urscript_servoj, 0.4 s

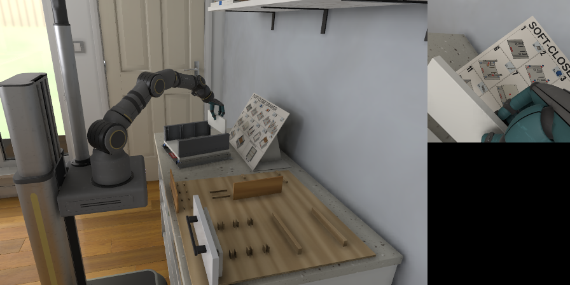R joints -42 49 3 55 -32 45 48, 553 399 173, 4 0 -100, 98 20 4, 5, tips 14 30 104, 17 47 106, 4 48 105. Torso joints 495. Base. Camera 167 -1020 627, 23 90 -37, 97 -25 2
servoj([-0.7299, 0.8606, 0.0548, 0.9604, -0.5524, 0.7894, 0.8375])
rq_move(240)
set_thumb([0.014, 0.030, 0.104])
set_index([0.017, 0.047, 0.106])
set_middle([0.004, 0.048, 0.105])
set_torso([0.495])
set_base([0.000, 0.000, 0.0000])

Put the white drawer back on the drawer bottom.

servoj([-0.7248, 0.8698, 0.0483, 1.0105, -0.5569, 0.7244, 0.8578])
rq_move(255)
set_thumb([0.016, 0.047, 0.097])
set_index([0.017, 0.035, 0.101])
set_middle([0.004, 0.043, 0.103])
